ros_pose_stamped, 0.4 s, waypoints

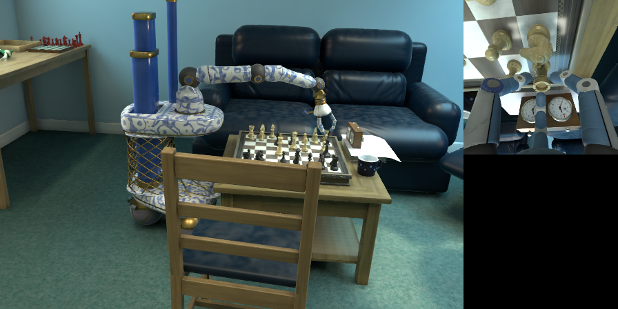R 773 116 109, 27 -1 -96, 55 83 14, 35, tips 0 -25 147, 22 13 147, -22 13 147. Base. Camera 471 -2176 839, -8 93 -36, 99 10 3
pose: {position: {x: 0.7731, y: 0.1164, z: 0.1095}, orientation: {x: 0.293, y: 0.946, z: 0.033, w: 0.132}}
gripper: {position: 0.0352}
thumb: {thumb_x: 0.0000, thumb_y: -0.0252, thumb_z: 0.1465}
index: {index_x: 0.0225, index_y: 0.0126, index_z: 0.1467}
middle: {middle_x: -0.0223, middle_y: 0.0132, middle_z: 0.1466}
base: {forward: 0.0000, left: 0.0000, turn_left: 0.000}

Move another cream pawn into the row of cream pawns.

pose: {position: {x: 0.7671, y: 0.0763, z: 0.1511}, orientation: {x: 0.324, y: 0.938, z: 0.028, w: 0.116}}
gripper: {position: 0.0312}
thumb: {thumb_x: 0.0000, thumb_y: -0.0235, thumb_z: 0.1461}
index: {index_x: 0.0207, index_y: 0.0124, index_z: 0.1467}
middle: {middle_x: -0.0204, middle_y: 0.0124, middle_z: 0.1467}
base: {forward: 0.0002, left: 0.0001, turn_left: 0.000}
